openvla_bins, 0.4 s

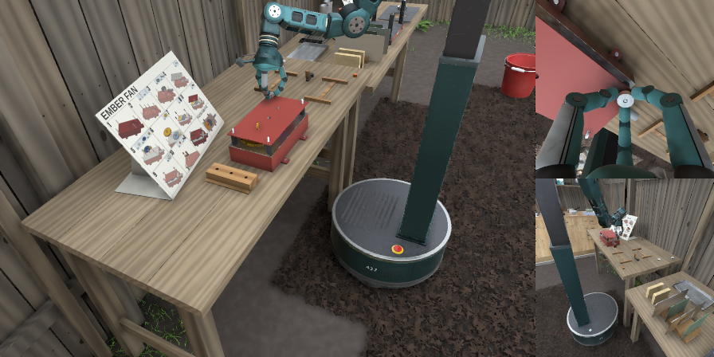R 7 -292 1295, 6 77 64, 30 -62 72, 25, tips 0 -20 152, 18 10 152, -18 11 152. Base. Camera 1543, -6 -77 -64

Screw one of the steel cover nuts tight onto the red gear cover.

128 128 128 128 128 128 8 128 142 121 110 118 117 146 118 117 128 128 128
